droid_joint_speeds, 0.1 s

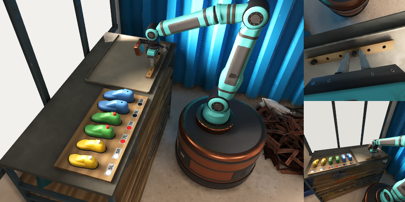R joints -1 -11 126 0 65 -2, 510 10 34, 0 0 -100, -6 100 0, 28. Camera 61 1299 1025, 24 -68 -70, -94 -34 1

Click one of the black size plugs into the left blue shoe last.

[0.00, 0.00, 0.00, 0.00, 0.00, 0.00, 0.75]
